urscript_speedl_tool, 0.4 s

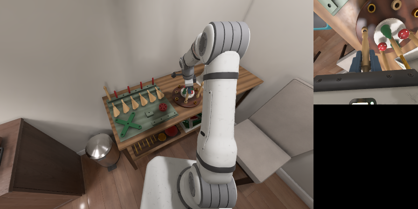R 222 617 597, 25 97 -2, 8 0 100, 17. Camera 776, 0 79 61, 100 0 0

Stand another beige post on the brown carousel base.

speedl(in_tool([-0.004, 0.000, 0.007, 0.01, 0.00, 0.01]), a=5)
rq_move(233)
